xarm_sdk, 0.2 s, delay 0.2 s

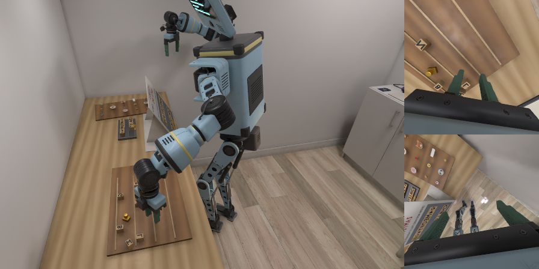R 481 -185 357, 0 0 -100, 0 -100 0, 110. L -47 776 85, -1 0 -100, -98 22 1, 36. Base. Camera -470 1237 849, 37 -74 -56, -89 -46 2
right.set_servo_cartesian([480.9, -185.2, 356.5, -179.8, 0.0, 0.1])
right.set_gripper_position(850)
left.set_servo_cartesian([-46.7, 775.7, 85.2, 179.5, 0.0, -102.4])
left.set_gripper_position(279)
base.move(0.0, 0.0, 0.0)

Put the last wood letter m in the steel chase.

right.set_servo_cartesian([480.4, -184.6, 356.7, -179.9, 0.0, 0.1])
left.set_servo_cartesian([-46.9, 776.3, 84.6, 179.5, 0.0, -102.4])
base.move(-55.0, 61.7, -5.7)
